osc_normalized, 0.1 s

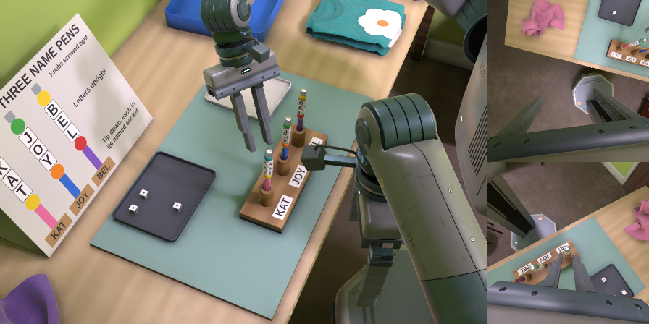R 511 -34 193, -24 35 -90, 87 50 -4, 26. L 364 298 332, 0 0 -100, 0 -100 0, 128. Base. Camera 513 771 1098, 2 -64 -77, -100 -3 0

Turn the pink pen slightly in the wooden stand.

[-0.011, 0.011, -0.115, 0.162, 0.097, 0.041, 0.60, 0.000, 0.000, 0.000, 0.000, 0.000, 0.000, -1.00, 0.000, 0.000, 0.000]
